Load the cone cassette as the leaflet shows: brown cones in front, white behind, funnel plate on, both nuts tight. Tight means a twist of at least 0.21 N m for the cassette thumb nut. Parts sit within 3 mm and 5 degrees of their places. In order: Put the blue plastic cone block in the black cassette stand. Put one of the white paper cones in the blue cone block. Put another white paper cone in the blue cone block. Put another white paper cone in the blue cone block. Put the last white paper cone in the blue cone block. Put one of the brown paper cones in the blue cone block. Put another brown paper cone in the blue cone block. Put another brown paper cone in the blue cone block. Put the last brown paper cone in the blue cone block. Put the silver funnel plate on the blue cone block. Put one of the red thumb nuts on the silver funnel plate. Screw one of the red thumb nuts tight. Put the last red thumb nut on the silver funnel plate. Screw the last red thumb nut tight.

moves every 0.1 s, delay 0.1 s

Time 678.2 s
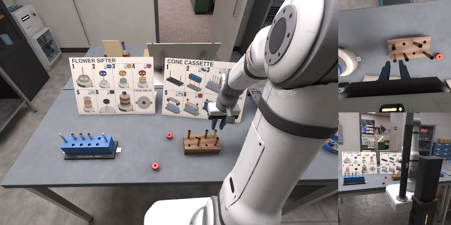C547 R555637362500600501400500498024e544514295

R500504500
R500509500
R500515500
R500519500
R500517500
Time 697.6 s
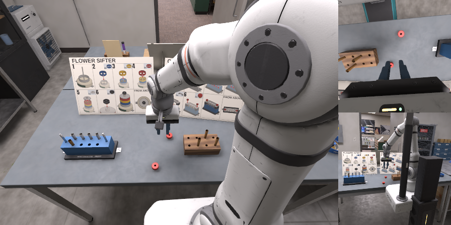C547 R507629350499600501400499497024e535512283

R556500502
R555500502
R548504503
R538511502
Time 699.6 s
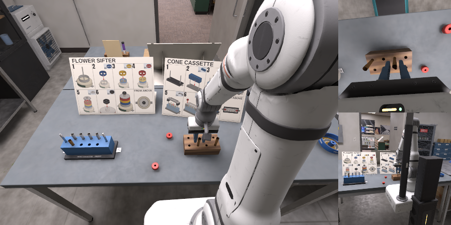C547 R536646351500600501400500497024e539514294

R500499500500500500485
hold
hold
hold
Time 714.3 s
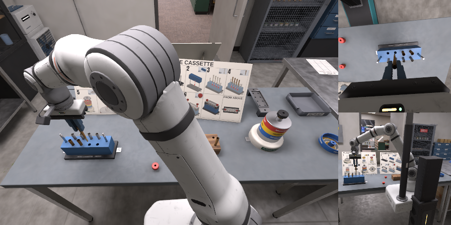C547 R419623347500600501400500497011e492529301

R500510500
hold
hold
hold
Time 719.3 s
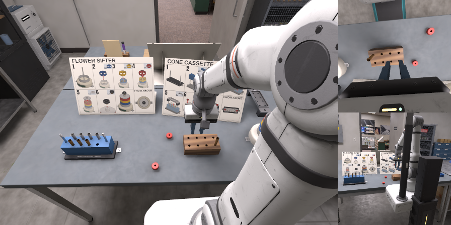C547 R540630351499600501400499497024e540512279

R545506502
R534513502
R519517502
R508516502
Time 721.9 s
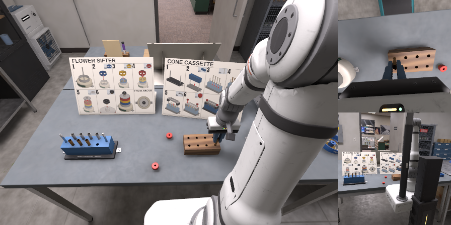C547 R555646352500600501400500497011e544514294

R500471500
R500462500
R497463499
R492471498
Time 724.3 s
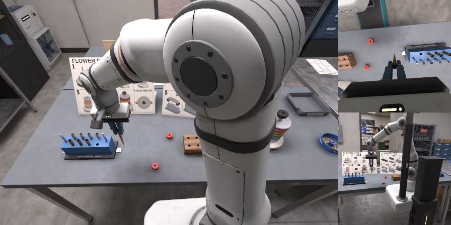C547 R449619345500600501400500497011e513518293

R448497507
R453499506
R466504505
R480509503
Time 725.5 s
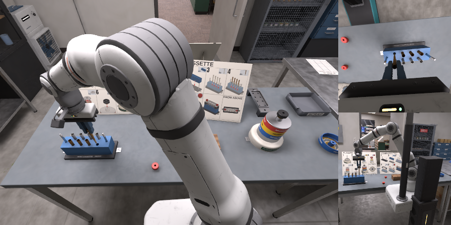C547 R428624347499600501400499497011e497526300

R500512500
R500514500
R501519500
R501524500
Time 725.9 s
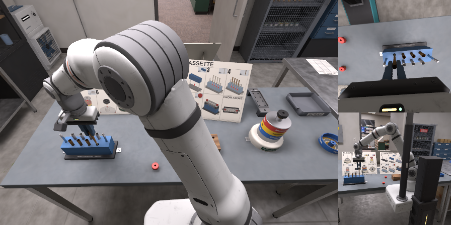C547 R428630347499600501400499497011e495527301

R500527500
R500526500
R500520500
R500513500
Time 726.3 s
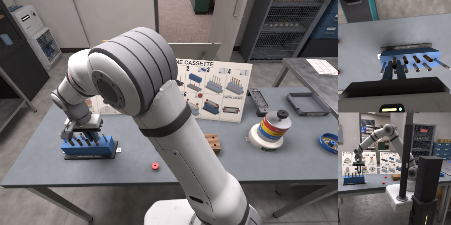C547 R428641347500600501400500497011e491531304

R500506500
hold
hold
R500500500500500500513
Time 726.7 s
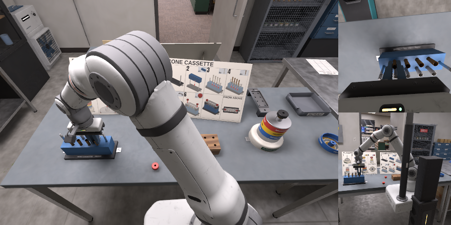C547 R428643347499600501400499497011e490531304

hold
hold
hold
R500498500
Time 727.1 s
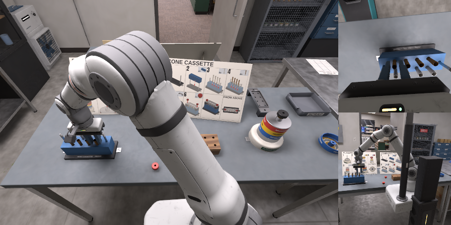C547 R428643347499600501400499497024e490531304

R500492500
R501483500
R503469500
R508458502500500500540
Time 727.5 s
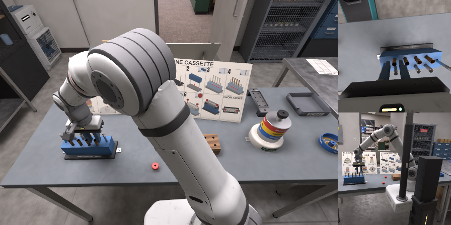C547 R429634347499600501400499497024e493529303

R521458505500500500540
R535466508500500500540
R547480511500500500540
R553492513500500500540
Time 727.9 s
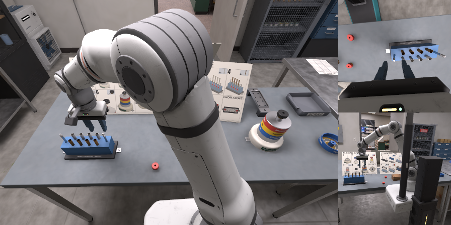C547 R441622351499600501400499497047e506521298

R555499514
R556500514
R556500514
R556500513
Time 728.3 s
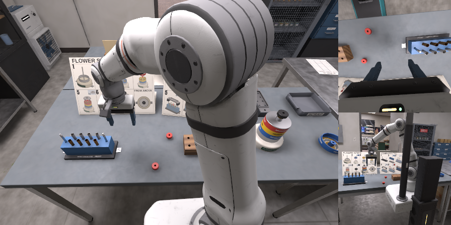C547 R465622357499600501400499497078e518517296

R556500513
R556500514
R556500514
R556500514
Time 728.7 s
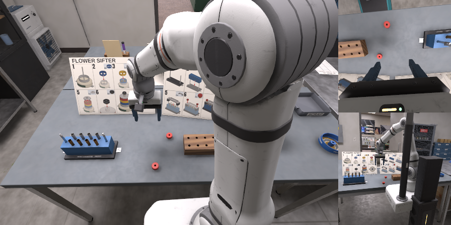C547 R491622363499600501400499497078e527515293

R556501514
R556501514
R556500514
R556500514
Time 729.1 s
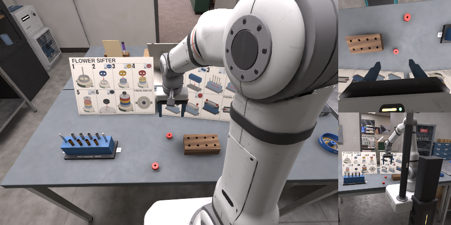C547 R512622368499600501400499497078e534514292

R556500514
R556501515
R556501515
R556500515
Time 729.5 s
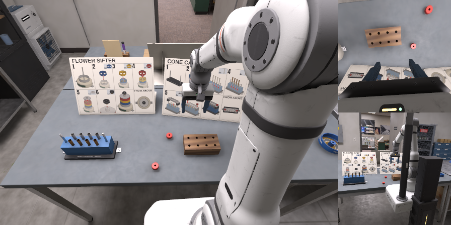C547 R538623375499600501400499497078e539515295

R556500514
R556500514
R557501514
R557501515
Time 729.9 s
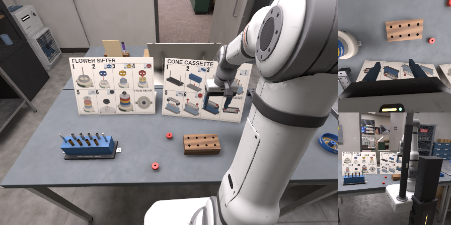C547 R562623381499600501400499497078e545516301

R557501515500501499500
R556500515
R556500515
R556501515
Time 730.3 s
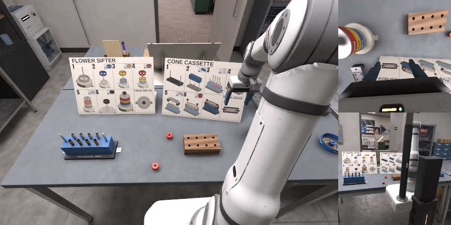C547 R583622386500600501400500498078e554520309

R556501515
R556501515500500499500
R555503517
R553507521
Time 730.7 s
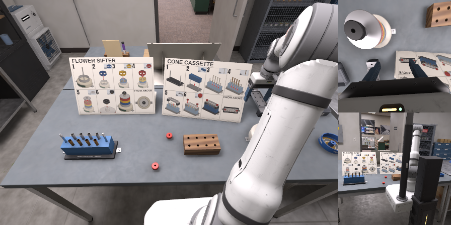C547 R606623393500600500400500498078e566527318

R549512527
R544516532
R537520538
R530525542
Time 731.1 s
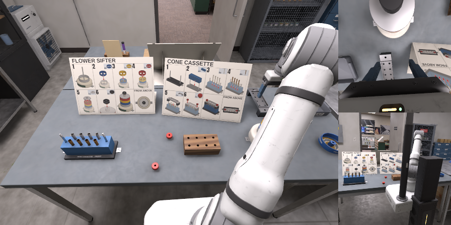C547 R625629406500600500400500498078e578542331

R521529545
R514531545
R507531541
R503530534
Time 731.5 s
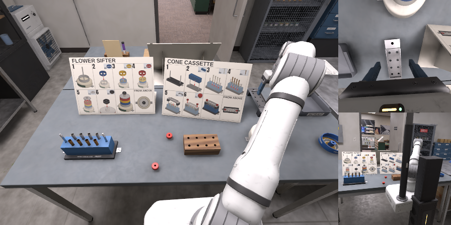C547 R632641423500600500400500498078e585563345

R501525521
R500518510
R499509503
hold
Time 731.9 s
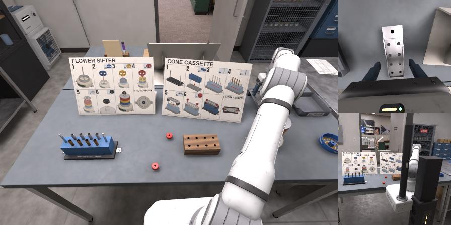C547 R632649429501600500400501498078e587573350

R499501500
hold
hold
R500504500
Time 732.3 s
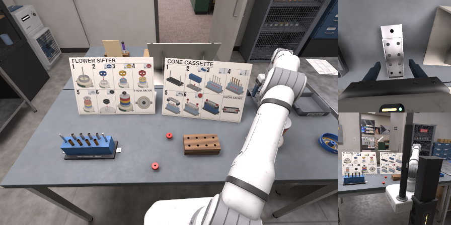C547 R632650429501600501400501498078e586573350

R500511500
R500518500
R500522500
R500520500
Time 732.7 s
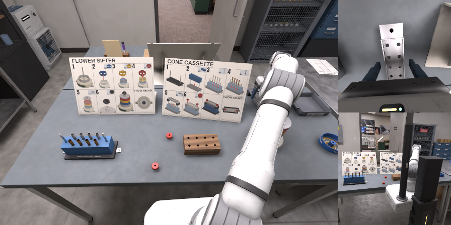C547 R632656429501600500400501498078e587575351

R500514499
R500507499
hold
R500500500
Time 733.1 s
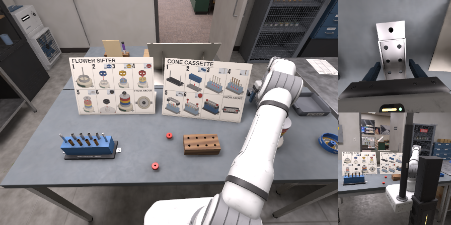C547 R632660429501600501400501498078e587577352

R500500500500500500465
hold
hold
hold
hold
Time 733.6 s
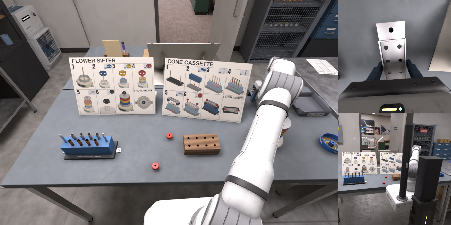C547 R632661429501600500400501498056e587577352

hold
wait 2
R500492500
R500483500
R500467498
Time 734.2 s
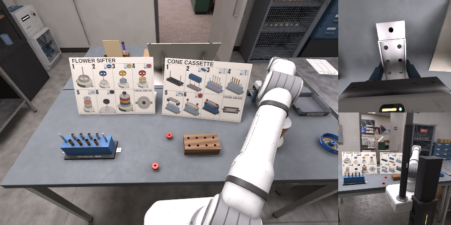C547 R632659429501600500400501498056e587576351

R499455496
R497446491
R495445486500499500500
R494447480
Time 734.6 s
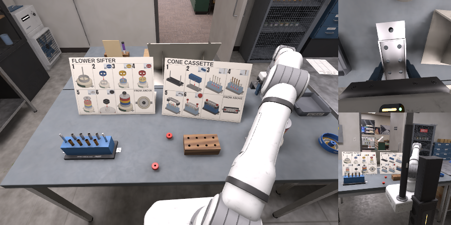C547 R631640427501600501400501498056e585564346

R492449475500499500500
R491451471500499500500
R490452469500498500500
R490453467
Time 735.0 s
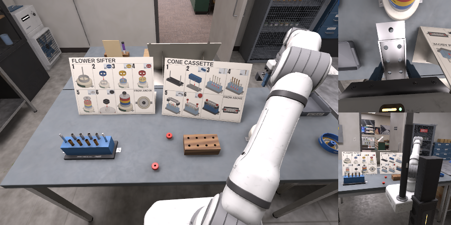C547 R628619416501600501400501496056e579546335

R490454467499499500500
R490456469499499500500
R491460472
R493470479500499501500
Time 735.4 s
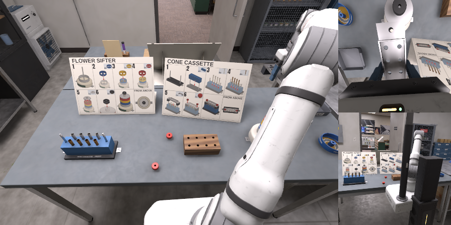C547 R623599401501600501400501494056e573533323

R496481487
R498491495499499500500
R500497499
R500499500500500500500
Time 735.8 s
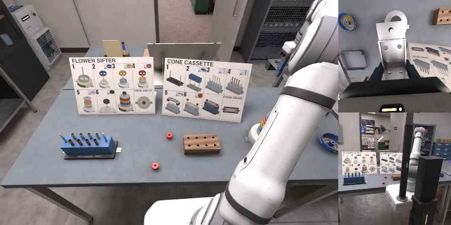C547 R622594398501600500400501493056e572531320

hold
R499499499
R493500498500498500500
R485500496500497500500
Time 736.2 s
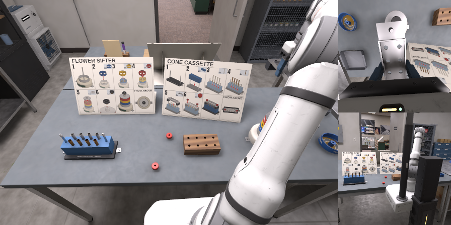C547 R622594398501600500400501493056e571530319

R471501493500494500500
R459503491500491500500
R451504489500490500500
R447504488500489500500
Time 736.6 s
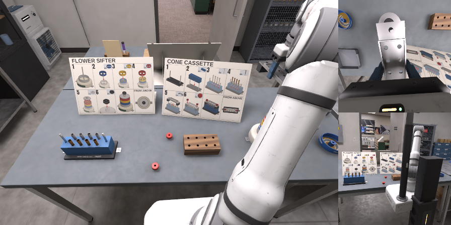C547 R608596395501600500402501483056e563524313

R446504487500489500500
R446504487500489500500
R447504488500489501500
R447505488500488501500
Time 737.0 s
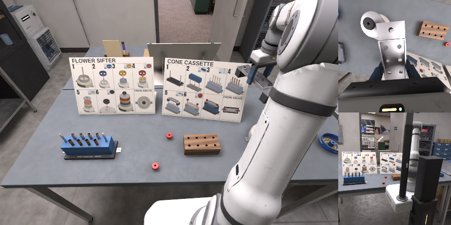C547 R586598389501600501406502467056e552518304

R447505488500488501500
R446504488500489500500
R446504488500489500500
R446505488500489501500
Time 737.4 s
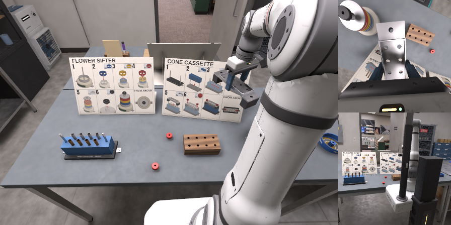C547 R563601384501600501413502452056e544515296

R447505487499489501500
R447504488499489500500
R446504488500488500500
R446504488500488501500
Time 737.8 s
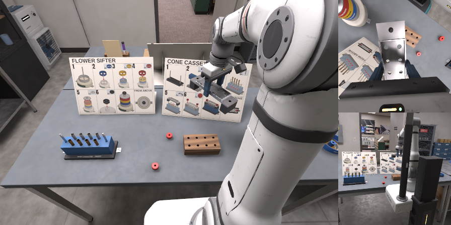C547 R541604379501600501422501438056e539513291

R447504488500489501500
R447505489500489501500
R446505489500489501500
R446505488500489501500
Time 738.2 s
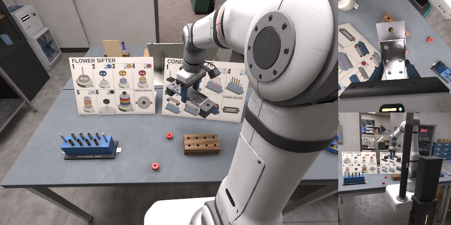C547 R518606374501600501434501425056e535513289

R446505488500489500500
R446505489500489500500
R446505489500489501500
R446504489499489501500
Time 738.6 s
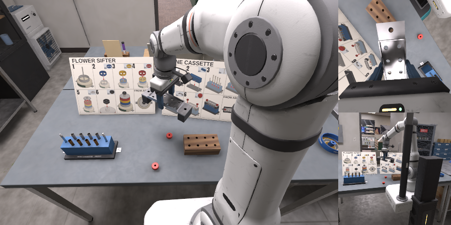C547 R495609369501600501447502416056e530514291

R446504488499488501500
R445505489500488500500
R446505489500489500500
R446505489500489501500
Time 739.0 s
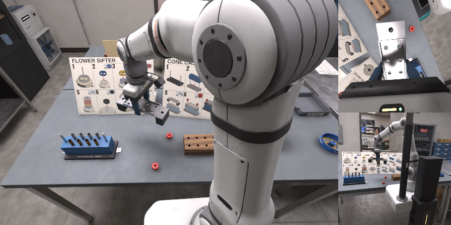C547 R472611363501600501462501408056e521516295

R446505489500489501500
R445505489500489501500
R445505488500489500500
R446505489500489500500
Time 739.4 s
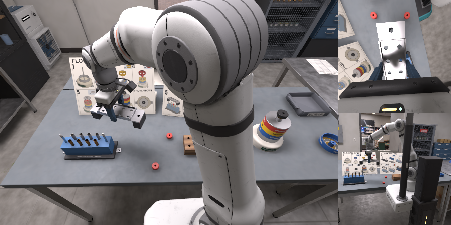C547 R450613358500600501477501403056e510520299

R446505489500488501500
R446505489500488501500
R449506489500490501500
R455508491500491501500
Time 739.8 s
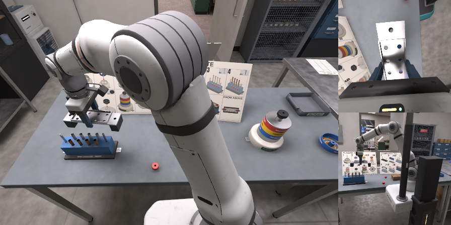C547 R427616353500600501494501400056e496527301

R469515494500493500500
R482521497500496500500
R492520499
R498513500
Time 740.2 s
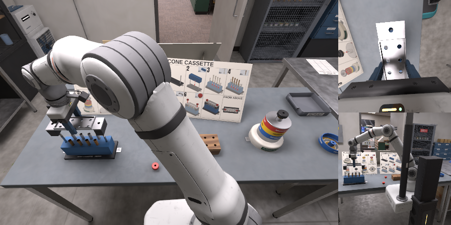C547 R416623351500600501503501400056e489532304

R500506500
hold
hold
hold
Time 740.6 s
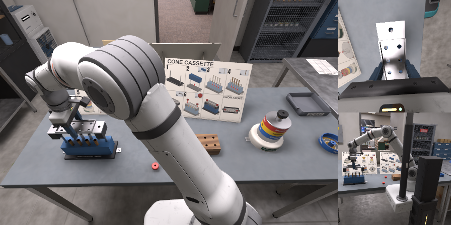C547 R415626351500600501502501400056e488533304

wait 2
R501501500
R501503500
R500504500
R500504500
R500504499
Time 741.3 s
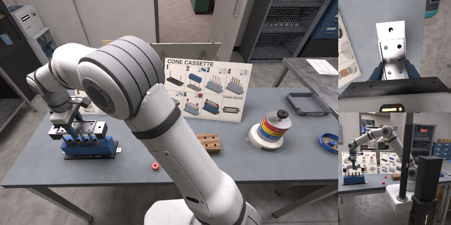C547 R415627351500600501502501400056e487533304

R501504499
hold
R500500500
hold
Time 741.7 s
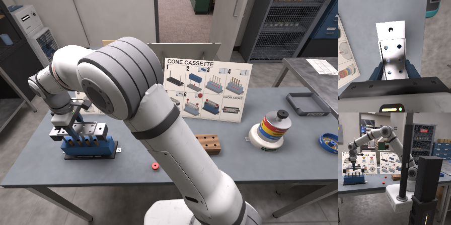C547 R415629351500600501502501400056e487533304

hold
R501505500
R501511500
R500519500
R500522500
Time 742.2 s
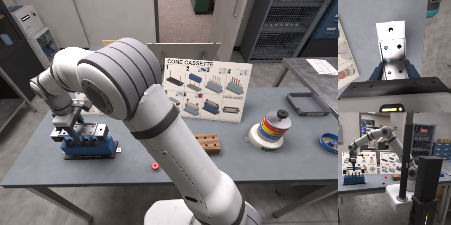C547 R415632351500600501502501400056e486535305

R500520500
R500514500
R500509499
R500505499
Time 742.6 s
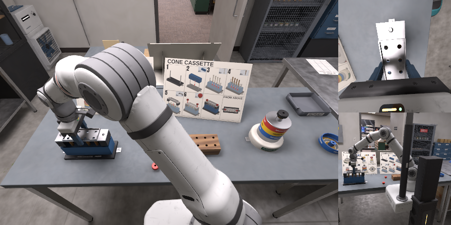C547 R415640351500600501502501400056e484537307

hold
R501500500
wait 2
R500501500500500500518
hold
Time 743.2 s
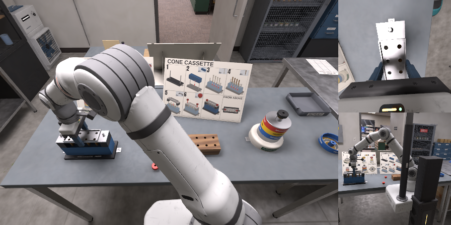C547 R415641351500600501502501400056e483537307

hold
hold
R500499500
hold
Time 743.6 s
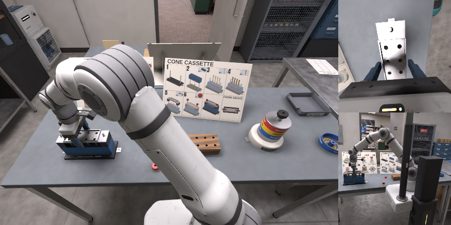C547 R415641351500600501503501400074e483537307

R500496500
R500489500
R501478500
R502465499
